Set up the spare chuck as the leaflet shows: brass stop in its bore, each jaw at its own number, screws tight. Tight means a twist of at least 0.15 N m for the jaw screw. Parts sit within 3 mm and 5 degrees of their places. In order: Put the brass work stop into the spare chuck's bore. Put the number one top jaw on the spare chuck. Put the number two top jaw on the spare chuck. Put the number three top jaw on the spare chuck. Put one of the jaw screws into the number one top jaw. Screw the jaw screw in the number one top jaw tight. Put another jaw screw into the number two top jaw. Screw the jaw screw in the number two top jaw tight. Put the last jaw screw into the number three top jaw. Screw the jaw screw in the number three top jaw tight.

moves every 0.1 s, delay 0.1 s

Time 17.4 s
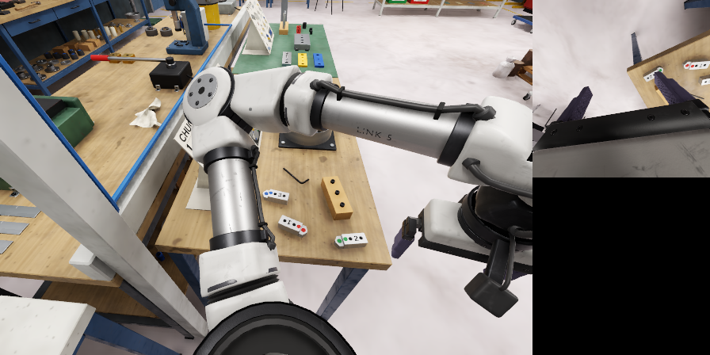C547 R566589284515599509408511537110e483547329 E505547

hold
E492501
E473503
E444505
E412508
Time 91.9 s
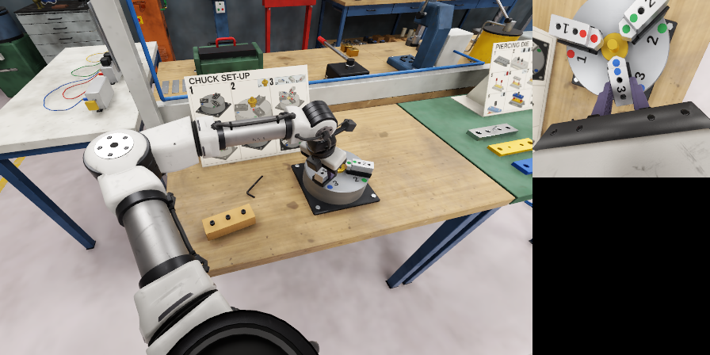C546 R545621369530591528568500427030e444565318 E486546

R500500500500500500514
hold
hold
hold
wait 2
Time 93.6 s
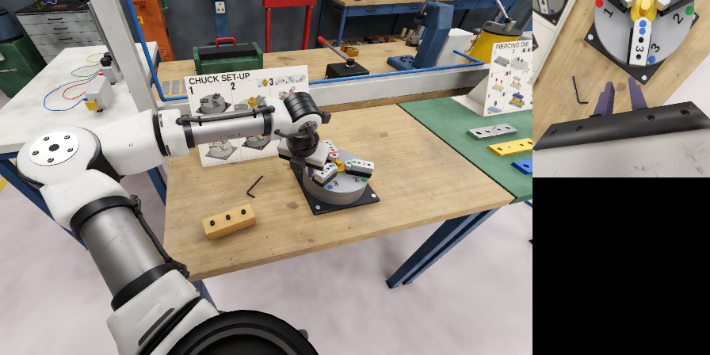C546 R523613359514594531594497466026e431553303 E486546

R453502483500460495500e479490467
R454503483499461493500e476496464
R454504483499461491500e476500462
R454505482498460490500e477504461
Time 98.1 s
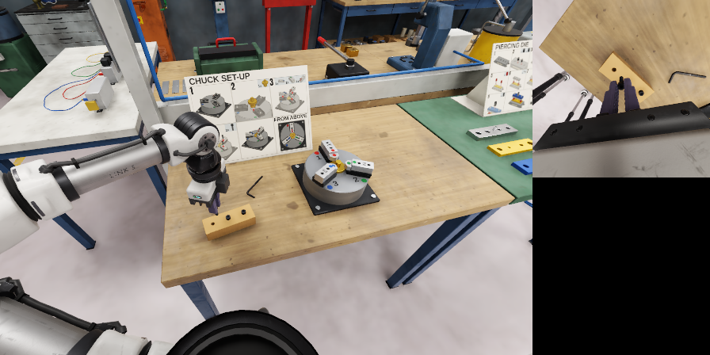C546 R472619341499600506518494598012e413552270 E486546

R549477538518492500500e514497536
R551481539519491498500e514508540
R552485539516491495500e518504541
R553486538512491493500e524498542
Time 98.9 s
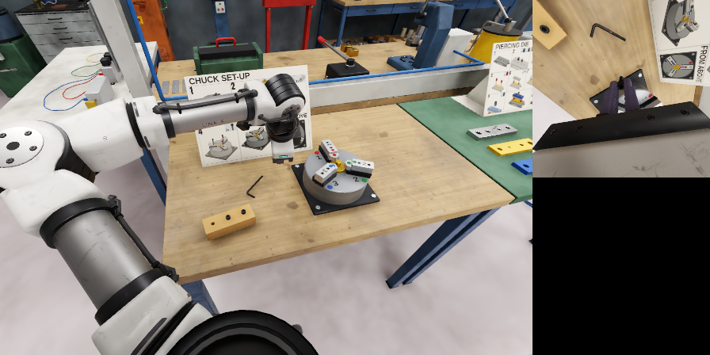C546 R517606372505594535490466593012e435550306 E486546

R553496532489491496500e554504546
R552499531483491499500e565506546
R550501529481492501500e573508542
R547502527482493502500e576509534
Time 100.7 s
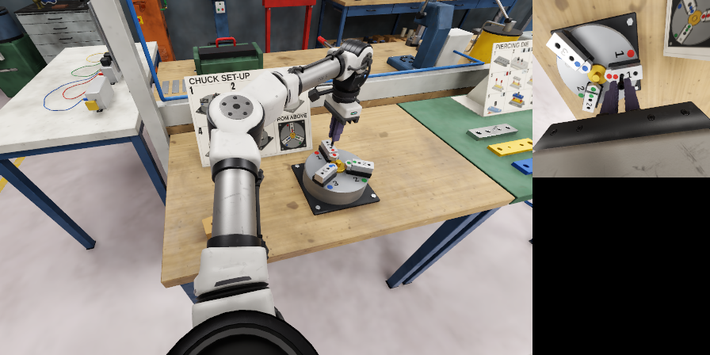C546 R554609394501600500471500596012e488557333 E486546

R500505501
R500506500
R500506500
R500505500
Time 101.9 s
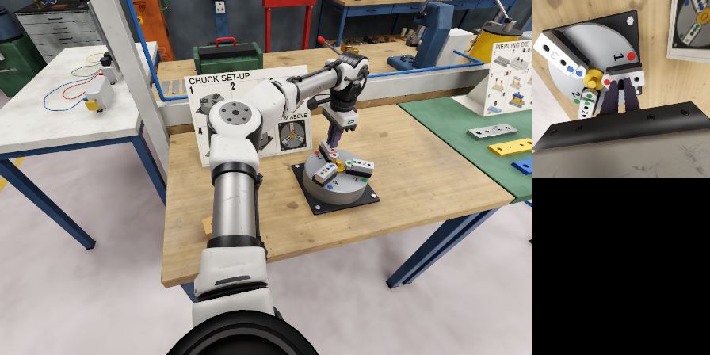C546 R554616395501600500471500596012e487560333 E486546

R500505500
R500504500
R500500500
hold
hold
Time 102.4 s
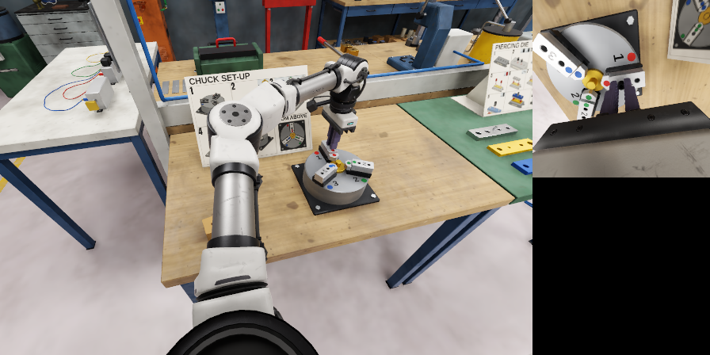C546 R553617395501600500471500596012e486561333 E486546

hold
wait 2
R500500500500504500500
R500500500500525500500
R500500500500548500500e500504501
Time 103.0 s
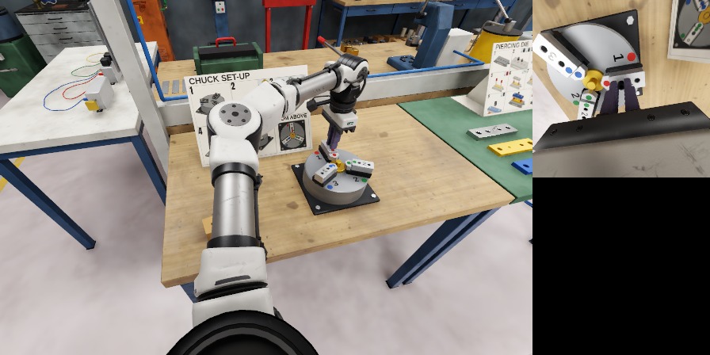C546 R553617395501600500477500597012e486562333 E486546

R500500500500559500500
R500501500500561500500e499503500
R500501500500561499500
R500501500500561500500
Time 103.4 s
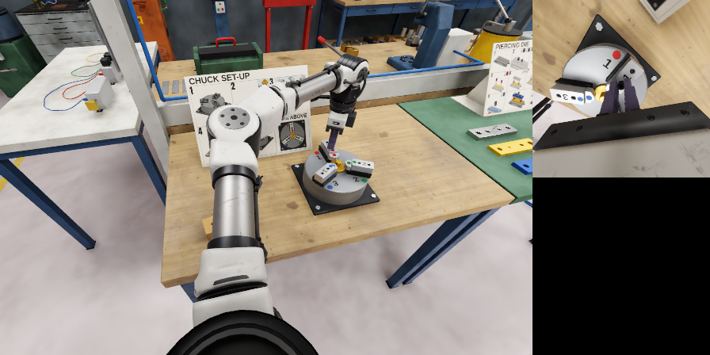C546 R553617395501600500558499581012e486563334 E486546

R500501500500561500500e499504500
R500501499500561500500
R500501499500561500500e499503500
R500501499500561500500
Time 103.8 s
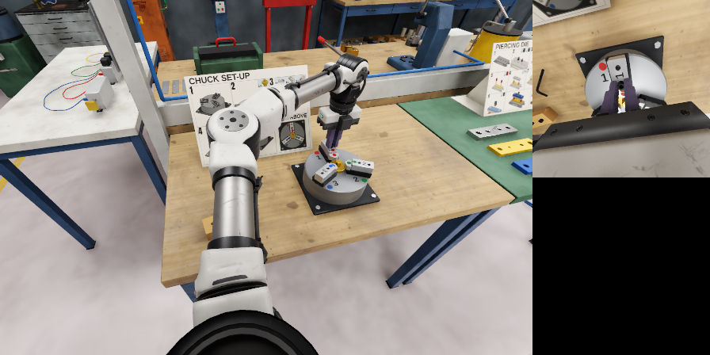C546 R553617395501600500600499506012e486565334 E486546

R500501499500561500500e500503501
R500501499500561500500
R500501499500562500500e499502500
R499501499500562500500
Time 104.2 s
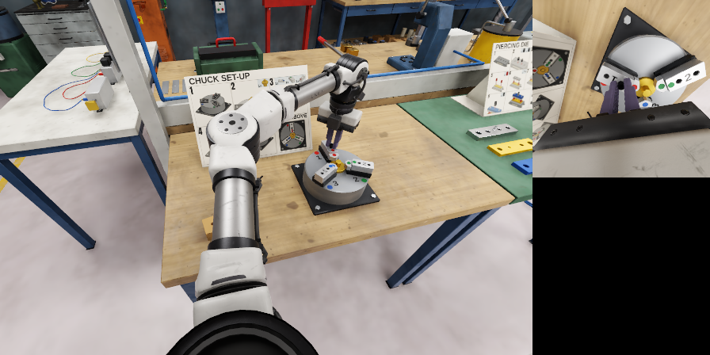C546 R554617395501600501567500425012e486567334 E486546

R499501499500561500500e500502501
R499501500500561500500
R499501500500561500500e501503501
R499501500500561500500
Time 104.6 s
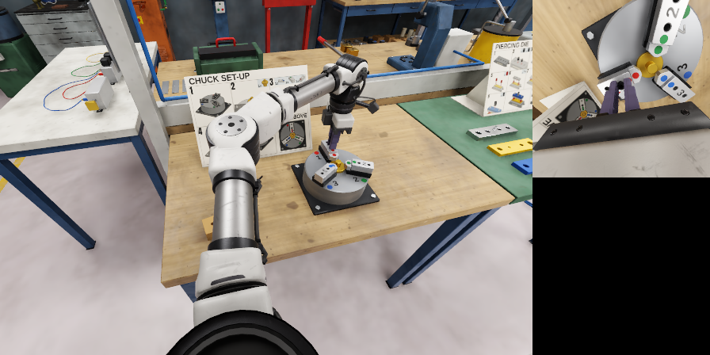C546 R554617395502600500483500402012e486568334 E486546

R499501500500561500500e500501500
R499501500500561500500
R500501500500561500500e501500500
R500501500500561500500
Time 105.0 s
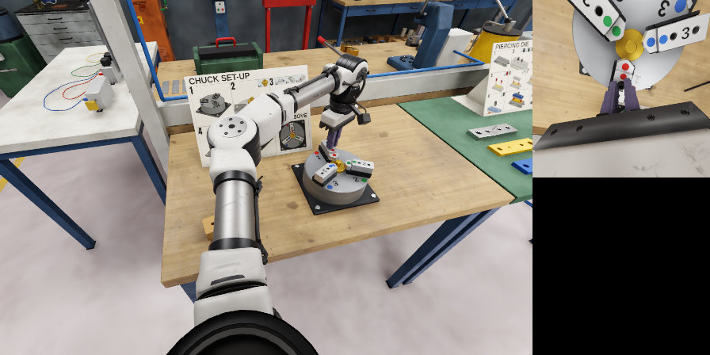C546 R554617395501600500412501452012e486568335 E486546

R500501500501561500500
R500501500501557500510e498502500
R500501500500537500500
hold
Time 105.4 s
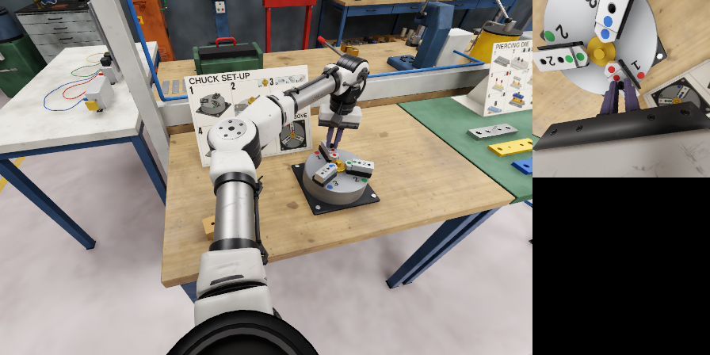C546 R554617395501600500407501536012e486569335 E486546

R500501500
R500501500500500500500
hold
R500500500500496500500
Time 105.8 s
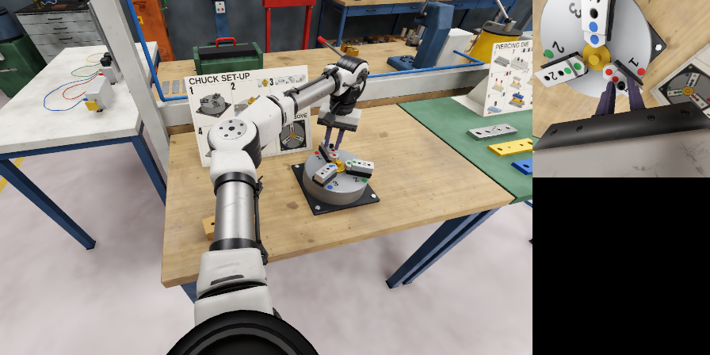C546 R554617395501600500407501538022e486569335 E486546

R500500500500475500500
R500500500500453500500e499496499
R500499500500442500500
R500499500500440500500
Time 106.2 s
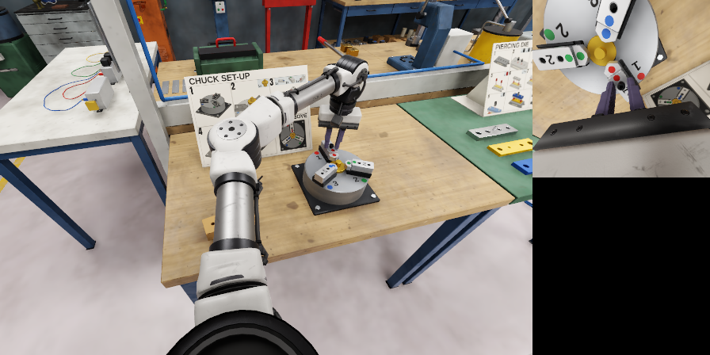C546 R553617395501600500400501493022e486568334 E486546

R500499500500440500500e500499500
R500500500500440500500
R500499500500439500500e499496499
R500500500500439500500
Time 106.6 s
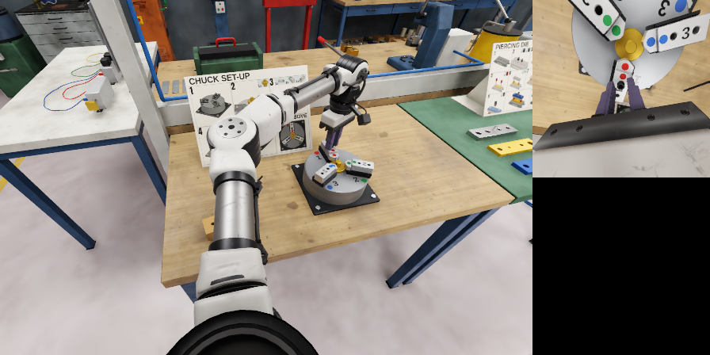C546 R554617395501600500442501419022e486568334 E486546

R500499500500440500500e501494500
R500500500500440500500
R500499500500439500500
R500500500499439500500e502496500
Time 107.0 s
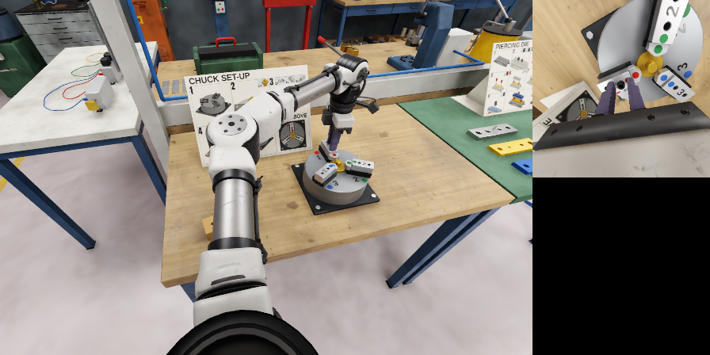C546 R553617395501600501527500404022e486567334 E486546

R500500500499440500500
R500499500500440500500
R500499500500440500500e500497500
R500500500500440500500
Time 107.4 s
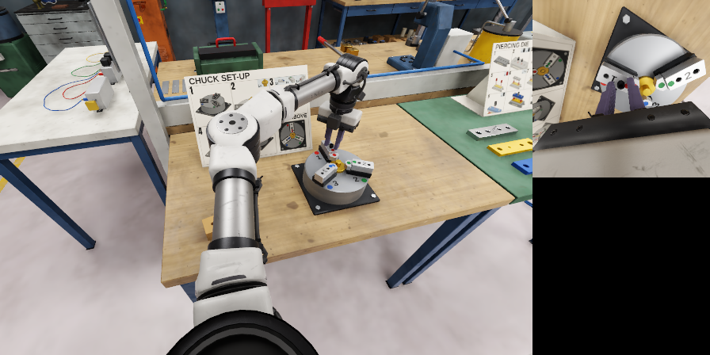C546 R553617395501600500595499470022e486566334 E486546

R500500500500440500500e500494499
R500500500500439500500
R500499500500439500500
R500499500500440500500e500495499
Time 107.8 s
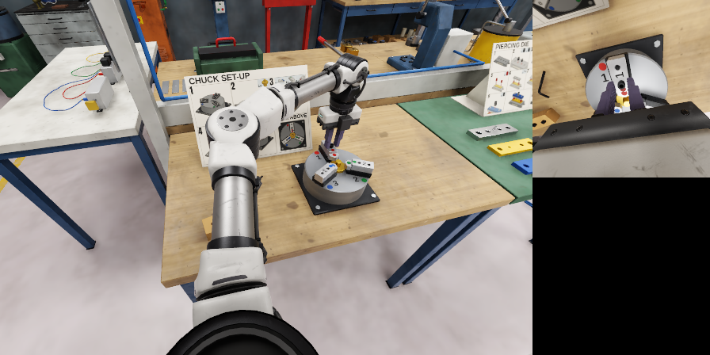C546 R553616395501600500589499546022e486564334 E486546

R500500500500440500500
R500499500500440500500e502495500
R500500500500439500500
R500499500500443500478e501494499
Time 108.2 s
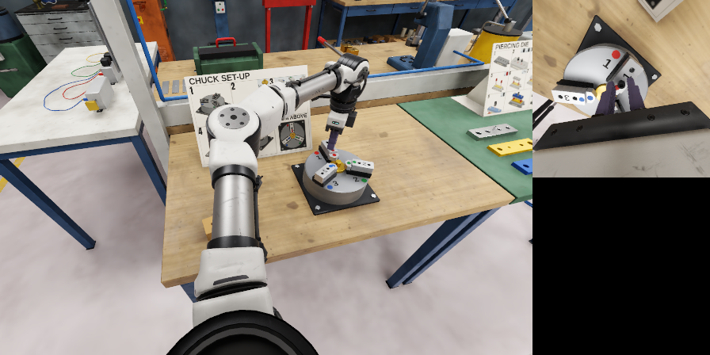C546 R553616395500600500521500598022e486562334 E486546

R500500500500460499500
R500500500500480499500
R500500500500493500500
hold
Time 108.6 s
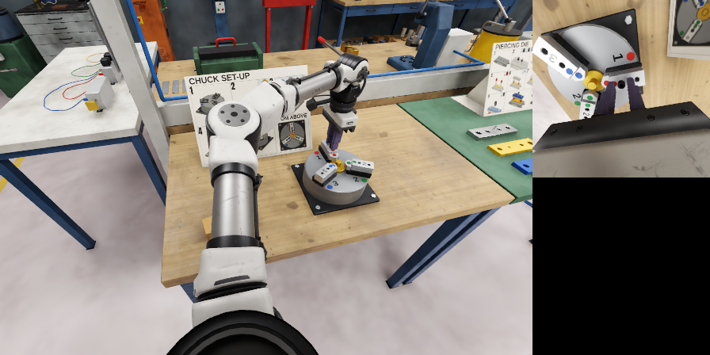C546 R554616395501600500472500596018e486561333 E486546

R500500500
R500500500500500500500
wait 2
R500500500500525500500
R500500500500550500500e500503501
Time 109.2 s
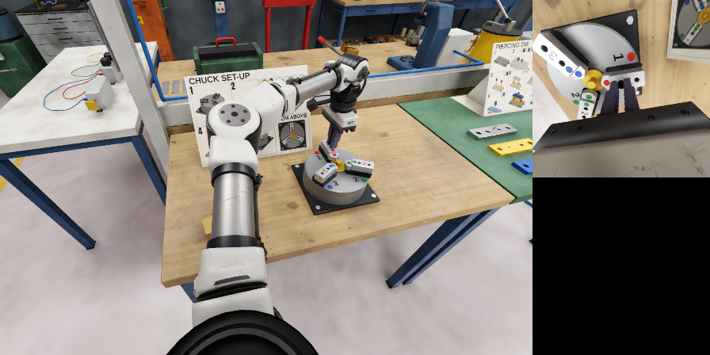C546 R554616395501600500474500597011e486562333 E486546

R500500500500560500500
R500500500500561500500e501503501
R500500500500561500500
R500500500500561500500e501503501
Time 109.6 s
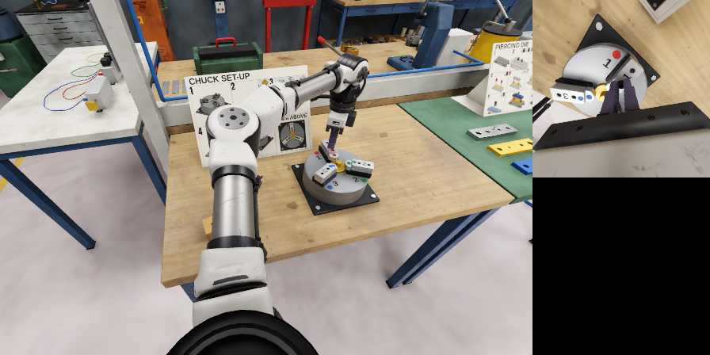C546 R554616395501600500558499581011e486563334 E486546

R500500500500561500500
R500500500500561500500
R500500500500561500500e499504500
R500500500500561500500
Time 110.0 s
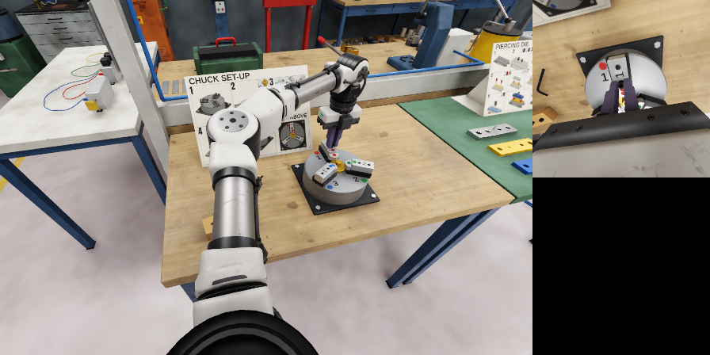C546 R554616395501600500600499494011e486565334 E486546

R500500500500561500500e500502500
R500500500500562500500
R500501500500562500500e500501500
R500501500500561500500
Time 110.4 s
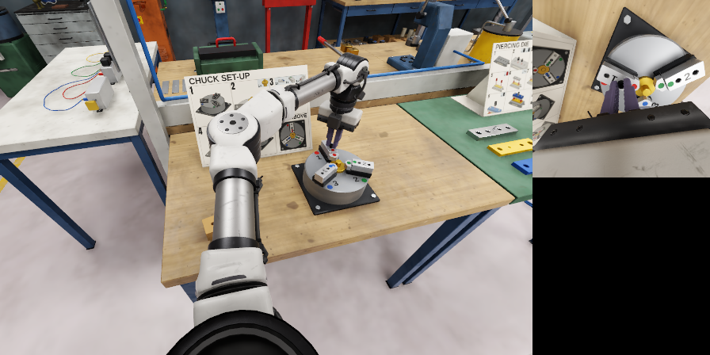C546 R554616395501600500557500418011e486566334 E486546

R500501500500561500500
R500501500500561500500e499503500
R500501500500561500500
R499501500500561500500e499501500
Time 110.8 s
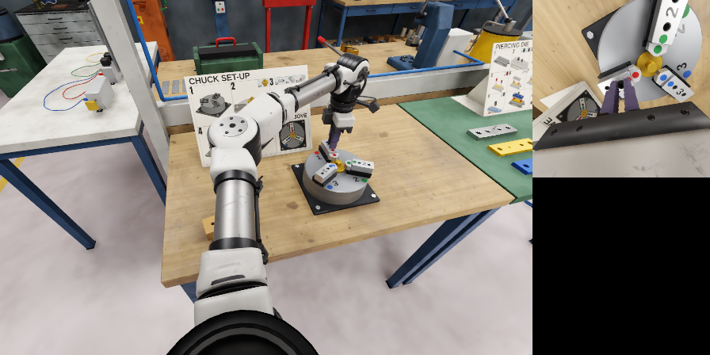C546 R554616395501600500483500402011e486568334 E486546

R499501500500561499500
R500501500500561500500e498501499
R500501500500561500500
R500501500500561500500e500501500
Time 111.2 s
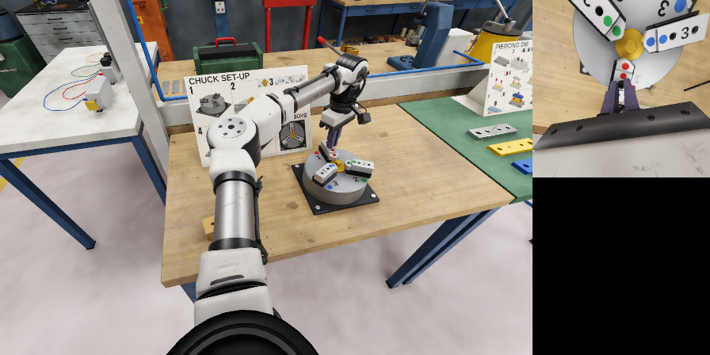C546 R554616395501600500412501452011e486568335 E486546

R500501500500561500500
R500501500500558500510
R500501500500537500500e500499500
hold
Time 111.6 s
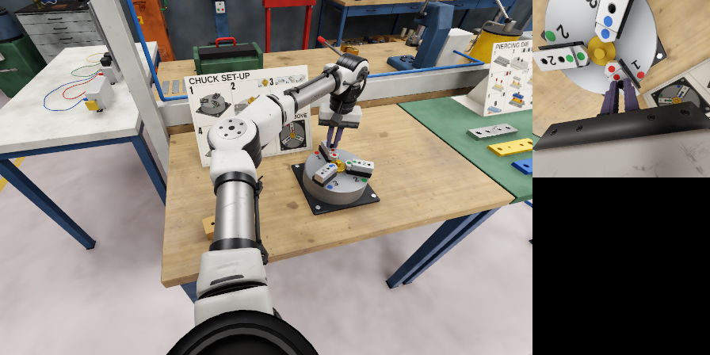C546 R554616395501600500406501533011e486569335 E486546

R500501500500502500500
hold
hold
R500499500500496500500
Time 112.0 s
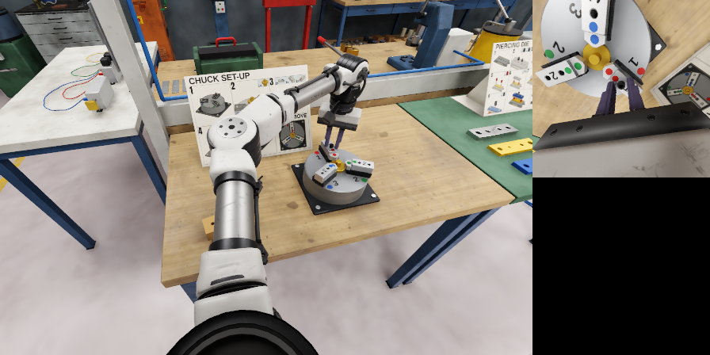C546 R554617395501600500408501538021e486568334 E486546

R500499500500475500500
R500500500500453500500
R500500500500442500500e500498500
R500500500500440500500
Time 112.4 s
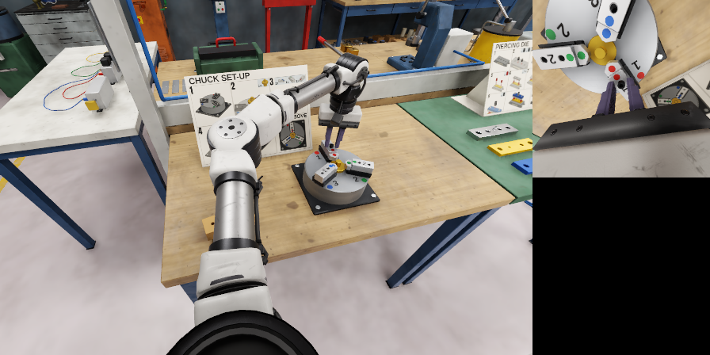C546 R554616395501600500400501493021e486569335 E486546

R500500500500439500500e500497500
R500500500500439500500
R500500500500440500500e500497500
R500500500500440500500
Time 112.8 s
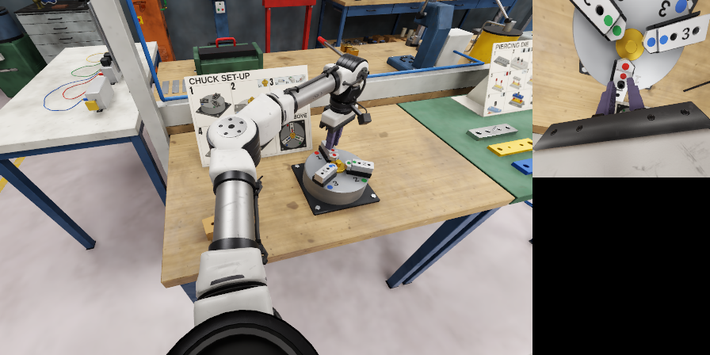C546 R554617395501600501442501418021e486568334 E486546

R500500500500440500500e501496500
R500500500499439500500
R500500500500439500500e501496500
R500500500500440500500
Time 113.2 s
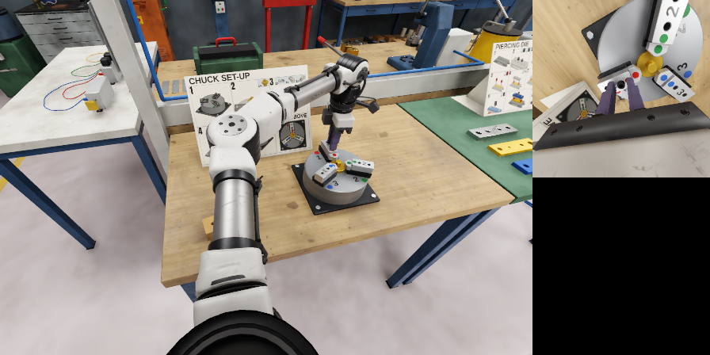C546 R554616395501600500527500404021e486567334 E486546

R500500500500440500500e499497499
R500500500500440500500
R500500500500440500500e501496500
R500500500500439500500
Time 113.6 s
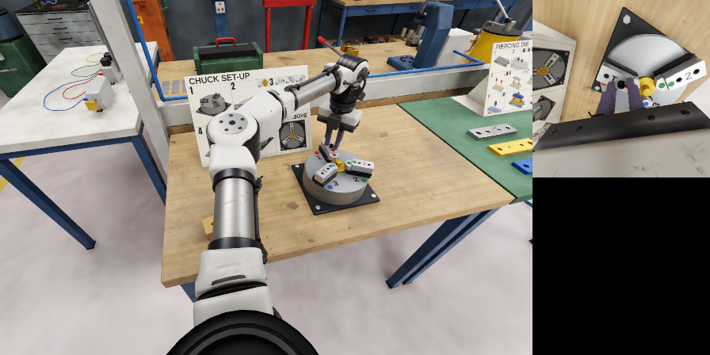C546 R554617395501600501592499460021e486566334 E486546

R500499500500439500500e500496499
R500500500500440499500
R500500500500440499500e500495500
R500500500499440500500
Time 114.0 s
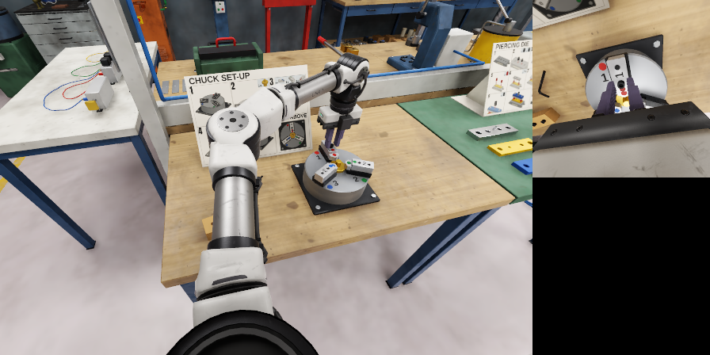C546 R554616395501600501589499546021e486564334 E486546

R500499500499440500500e501495499
R500500500500439500500
R499500500500439500500e499494499
R500501500500443500479
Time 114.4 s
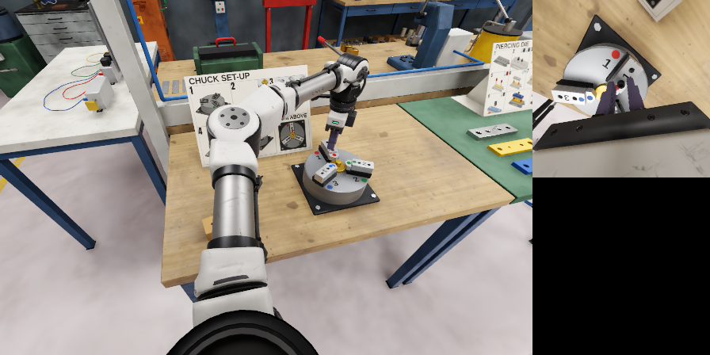C546 R554616395501600500520500598021e486562334 E486546

R500500500500461500500
R500500500500480500500
R500500500500492500500
R500500500
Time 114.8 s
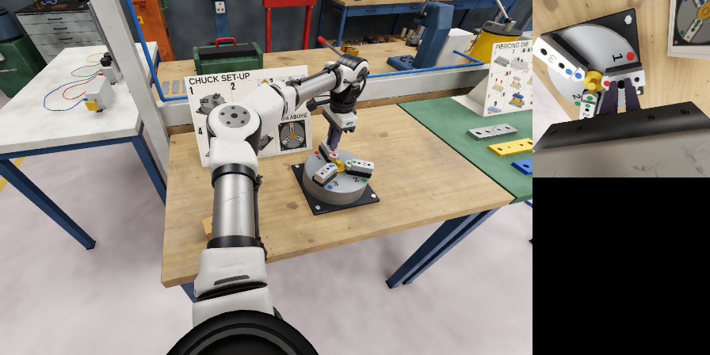C546 R554617395501600500471500596011e486562334 E486546

hold
hold
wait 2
R500500500500525500500e501498500
R500500500500550500500
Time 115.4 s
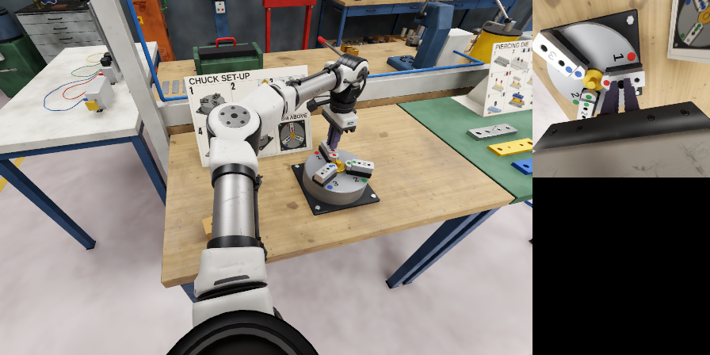C546 R554617395501600500484500599011e486562333 E486546

R500500500500561500500
R500500500500561500500e500505501
R500500500500561500500
R500500500500561500500e498503499
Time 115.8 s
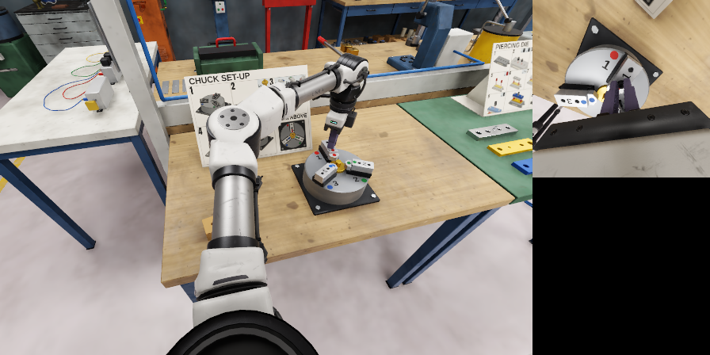C546 R554617395501600500567499574011e486564334 E486546

R500500500500561500500
R500500500500561500500e498503499
R500500500500561500500
R500501500500561500500e498502499
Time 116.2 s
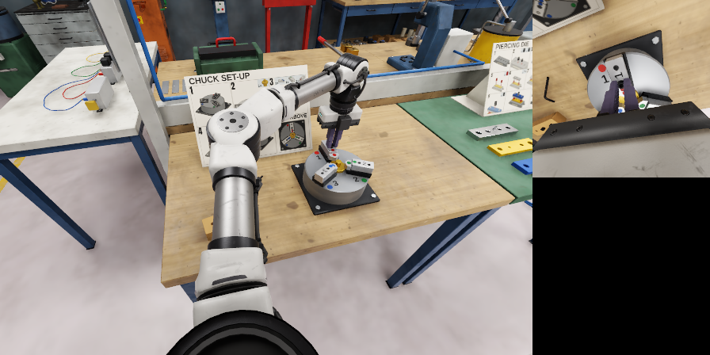C546 R554616395501600500600499494011e486565334 E486546

R500501500500561500500
R500501500500561500500
R500501500500561500500e499504500
R500501500500562500500
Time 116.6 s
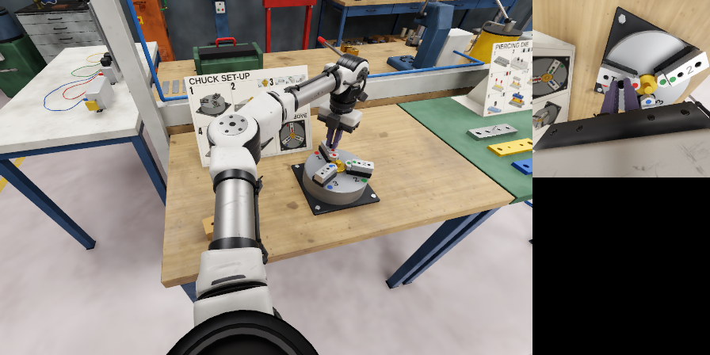C546 R554617395501600500558500418011e486567334 E486546

R500501500500562500500e500501500
R500501500500561500500
R500501500500561500500e500500500
R500501500500561500500
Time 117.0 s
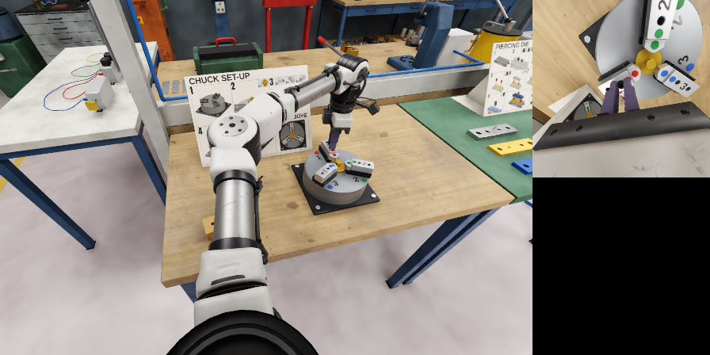C546 R554617395501600500472500404011e486567334 E486546

R500501500500561500500
R500501500500561500500e498502499
R500501500500561500500
R500501500500561500500
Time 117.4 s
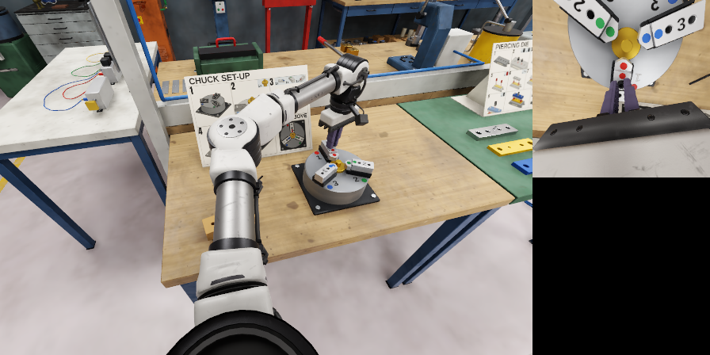C546 R554616395501600500407501462011e486568335 E486546

R500501500500561500500e499502500
R500501500500557500510
R500501500500537500500
hold
